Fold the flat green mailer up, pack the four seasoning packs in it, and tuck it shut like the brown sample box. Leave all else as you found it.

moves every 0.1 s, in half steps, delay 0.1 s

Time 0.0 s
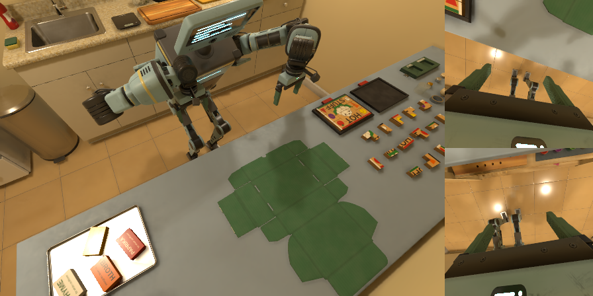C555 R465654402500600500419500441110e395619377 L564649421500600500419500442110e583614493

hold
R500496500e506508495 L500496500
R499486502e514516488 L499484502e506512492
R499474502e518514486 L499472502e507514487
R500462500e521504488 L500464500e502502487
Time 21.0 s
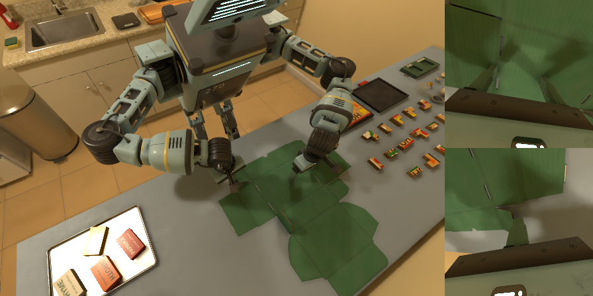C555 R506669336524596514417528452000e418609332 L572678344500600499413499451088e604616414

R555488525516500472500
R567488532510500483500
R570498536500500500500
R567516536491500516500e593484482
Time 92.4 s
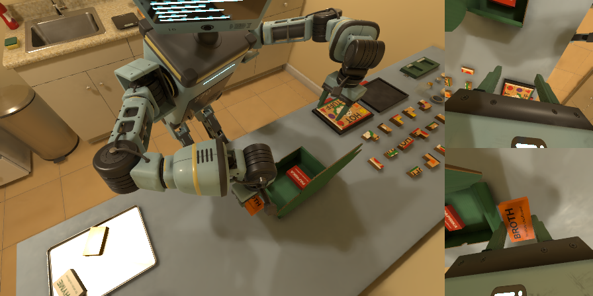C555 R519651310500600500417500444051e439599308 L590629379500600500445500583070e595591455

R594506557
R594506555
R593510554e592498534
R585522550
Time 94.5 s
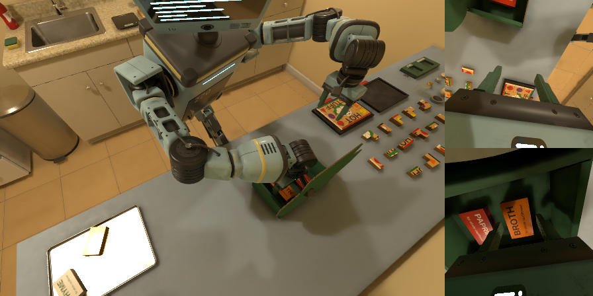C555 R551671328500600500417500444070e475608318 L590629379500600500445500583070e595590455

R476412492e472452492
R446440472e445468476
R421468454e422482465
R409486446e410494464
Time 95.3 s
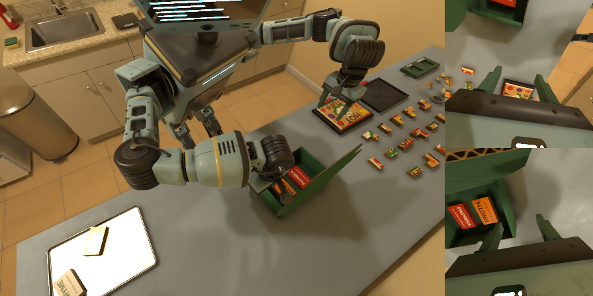C555 R525652314500600500417500444070e448598309 L590629379500600500445500583070e595591455

R403498451500504500500
R405498457500506502500
R400498463500508502500
R398498471500508500500e405510512
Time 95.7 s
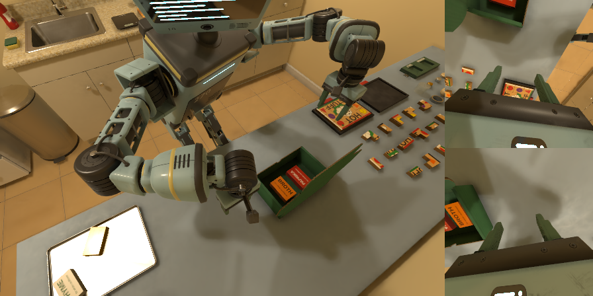C555 R504651303500600500416500446070e427601307 L590629379500600500445500583070e595590455

R395498475500512500500e400508519
R395498479502514502500
R395500483502514502500
R395500483500514500500
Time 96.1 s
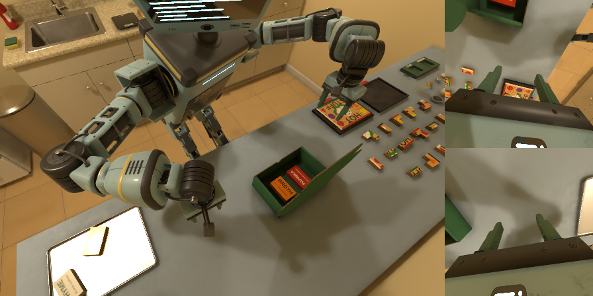C555 R481650297500600500411500454070e405603311 L590629379500600500445500583070e595591455

R395500483500514500500
R395500483500514502500
R395500483500516502500
R395500483500516500500
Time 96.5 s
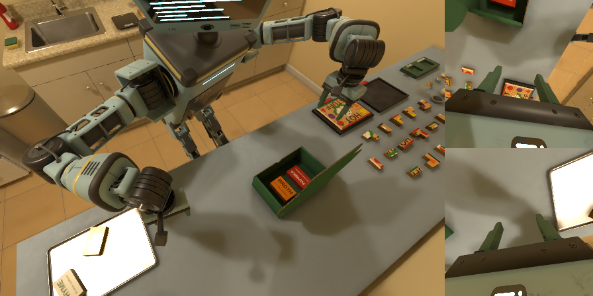C555 R458650293500600500407500464070e386609320 L590629379500600500445500583070e595591455

R395500483500516500500
R395502483500514502500
R393500483500514502500e454528551
R395500485500514502500e459532549
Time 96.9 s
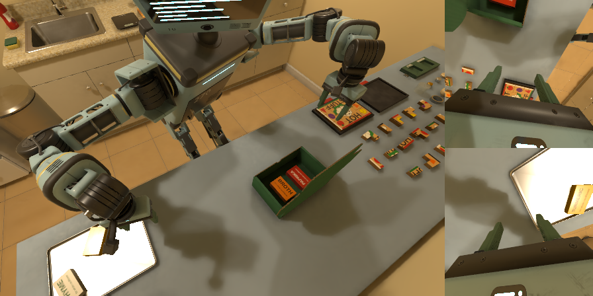C555 R434650289501600500403500475070e372615331 L590629379500600500445500583070e595591455

R395502483500516500500e463518546
R395502483500516500500e463498548
R393504485500514502500e465486546
R395506485500514502500e471476544 Le500498500
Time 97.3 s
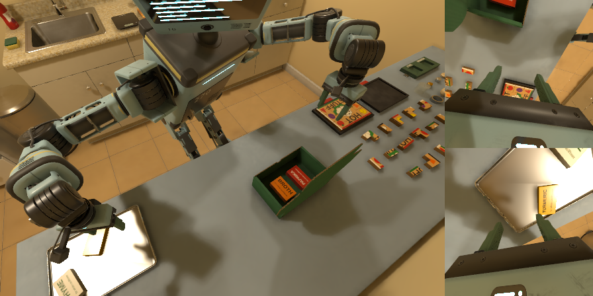C555 R411651286501600500401501486070e363618342 L590629379500600500445500583070e595591455

R415522486500512502500e477476537
R449542490500508500500
R476542494
R490526497
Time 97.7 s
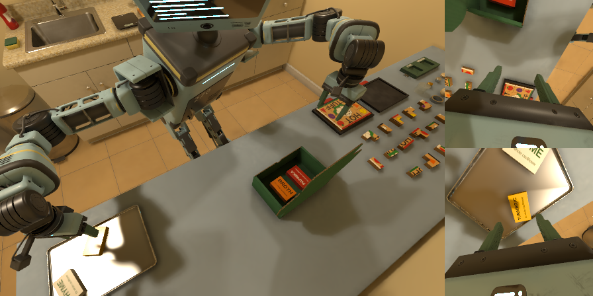C555 R393656283500600501400500495070e358614350 L590629379500600500445500583070e595590455

R498510500
hold
hold
hold
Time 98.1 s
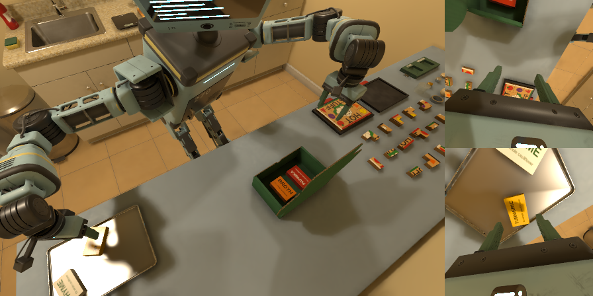C555 R392659283501600501400501495070e357615351 L590629379500600500445500583070e595590455

R500526500500502502500
R498552500
R498560500
R498556500
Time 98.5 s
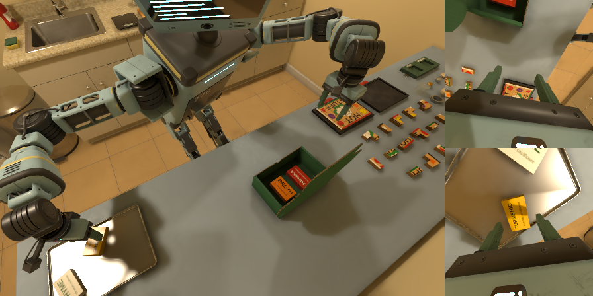C555 R392666283500600501400500496070e357614351 L590629379500600500445500583070e595590455

R500544500
R500530500498502500479e500508500
R500518500
R500510500
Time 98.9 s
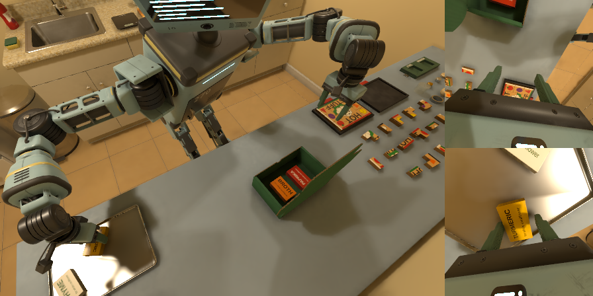C555 R392675283500600500400500497058e357615351 L590629379500600500445500583070e595590455

hold
R500506500
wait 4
R500468500502500500497
R502428500
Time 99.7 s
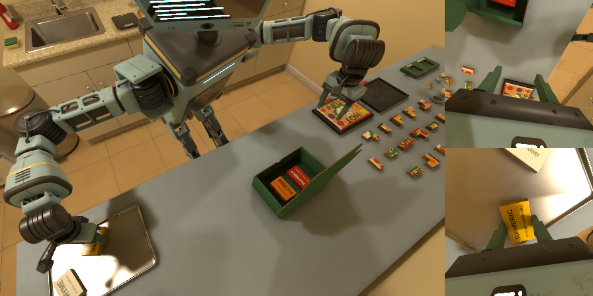C555 R392675283500600500400500497051e357615352 L590629379500600500445500583070e595590455

R512404503500498498500e502496496
R526402506500496498500e507500488
R554420508500492500500e514498475
R585448512500488500500e521496463
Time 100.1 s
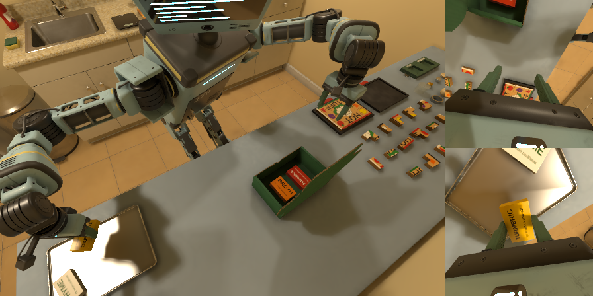C555 R396655283501600500400501495051e358614350 L590629379500600500445500583070e595591455

R603476513500486500500e527496456
R607494515502484500500
R609500517500484500500
R609500517500484500500
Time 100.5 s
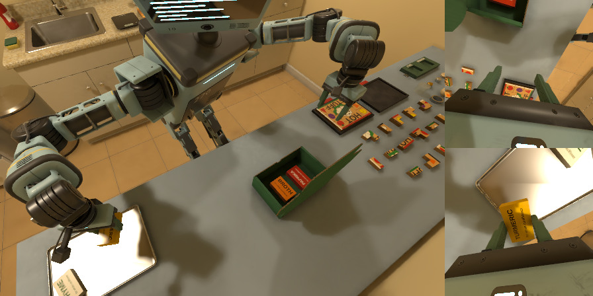C555 R418650287500600500401500484051e364613341 L590629379500600500445500583070e595591455

R609500517500484500500
R607500517500486498500
R607500517500486498500
R607500517500484500500
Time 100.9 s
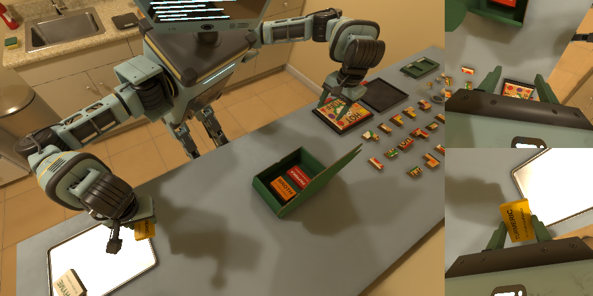C555 R441650291500600500404500472051e374612329 L590629379500600500445500583070e595591455

R609500517500484500500
R609500517500484500500
R609500517500484498500e585492452
R607500517500484498500e585490460
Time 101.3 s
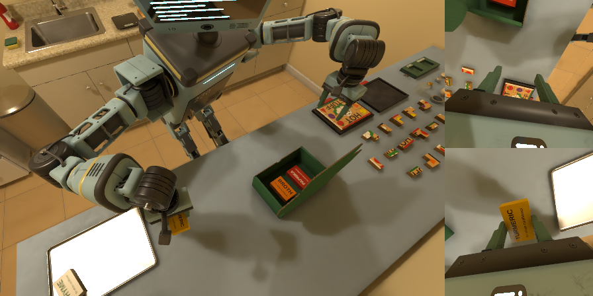C555 R465650295500600500408500461051e390611317 L590629379500600500445500583070e595591455

R607498517500484500500e591490464
R607500517500486500500
R607502521500488500500
R604502527500488500500
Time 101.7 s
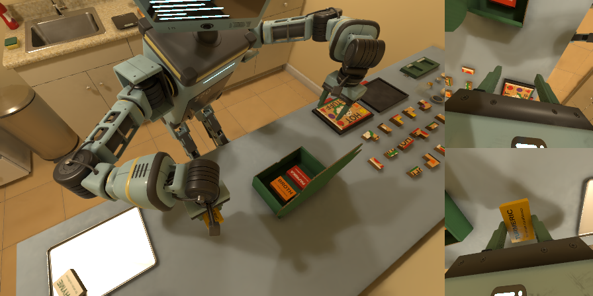C555 R489650299500600500413500451051e411609309 L590629379500600500445500583070e595590455

R602500533500490498500
R600500539500492498500e590492496
R597502545e594488502
R599502551
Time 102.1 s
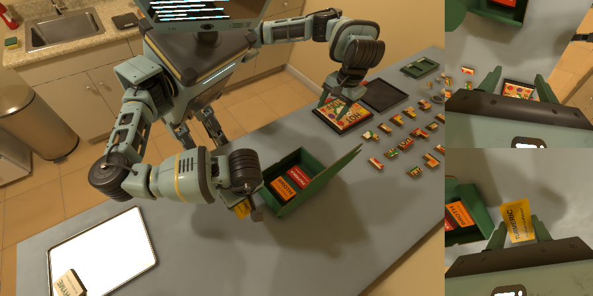C555 R511651307500600500417500445051e432609306 L590629379500600500445500583070e595591455

R596502555
R592504556500498500500
R590504556
R590504556e588496532
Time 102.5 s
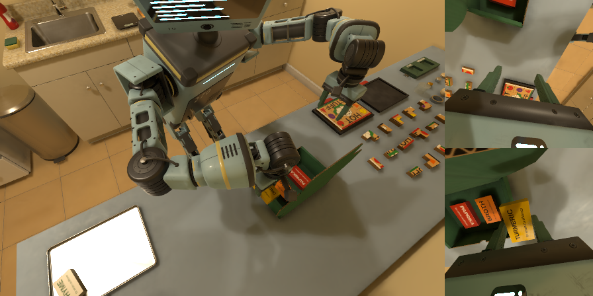C555 R532651319499600500417500444051e454608309 L590629379500600500445500583070e595591455

R592504556e589492540
R592502556e593492548
R592502556
R591510554
